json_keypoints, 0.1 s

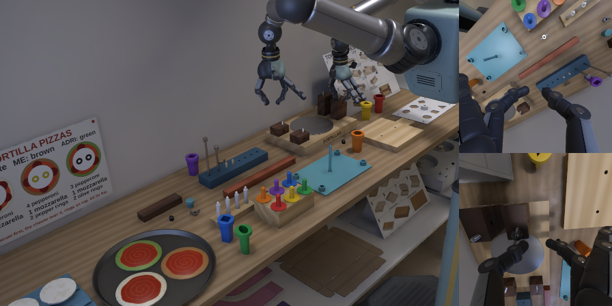R 540 -112 156, -2 -2 -100, -100 -1 2, 28, tips 0 -21 144, 23 101 131, 0 25 147, -23 102 129. L 477 352 309, 1 0 -100, 64 77 0, 20, tips 0 20 145, 23 -103 129, 0 -18 147, -23 -100 131. Base. Camera -627 1466 949, 68 -56 -47, -66 -74 -8
{"right": {"points": [542.1, -109.9, 276.3, 564.0, -111.6, 155.9, 516.0, -111.9, 156.7], "thumb": [0.0, -20.7, 143.6], "index": [23.0, 100.7, 130.9], "middle": [0.0, 24.9, 146.6], "ring": [-23.0, 102.1, 129.3]}, "left": {"points": [476.6, 352.3, 428.7, 490.0, 367.2, 308.8, 464.4, 336.5, 308.7], "thumb": [0.0, 19.6, 144.7], "index": [23.0, -102.7, 128.9], "middle": [0.0, -18.0, 146.8], "ring": [-23.0, -100.3, 131.2]}, "base": [0.0, 0.0, 0.000]}

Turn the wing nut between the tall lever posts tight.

{"right": {"points": [560.2, -116.8, 275.5, 584.7, -118.5, 155.1, 532.1, -118.8, 155.9], "thumb": [0.0, -25.7, 144.6], "index": [23.0, 103.6, 128.1], "middle": [0.0, 25.0, 146.6], "ring": [-23.0, 102.2, 129.2]}, "left": {"points": [477.5, 352.4, 428.4, 490.8, 367.3, 308.4, 465.2, 336.7, 308.4], "thumb": [0.0, 19.5, 144.7], "index": [23.0, -103.1, 129.5], "middle": [0.0, -18.3, 147.1], "ring": [-23.0, -103.9, 127.6]}, "base": [0.0, 0.1, 0.000]}
